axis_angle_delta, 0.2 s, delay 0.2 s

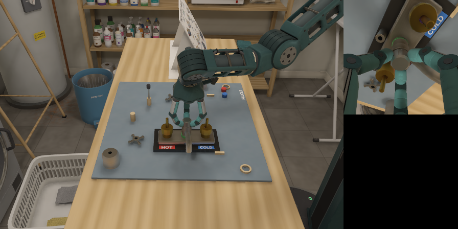R 525 260 97, 0 -1 -100, -25 97 -1, 25, tips 0 -21 153, 18 10 152, -18 10 152. Base. Camera 390 1001 680, 19 -78 -60, -97 -25 1

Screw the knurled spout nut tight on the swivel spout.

position: 0.0 -0.1 0.1; rotation: 0.00 0.01 1.00 44.1; gripper: 2.8; thumb: 0.0 -0.2 0.0; index: 0.1 0.1 -0.1; middle: -0.2 0.1 0.0
base: 0.0 0.0 0.0
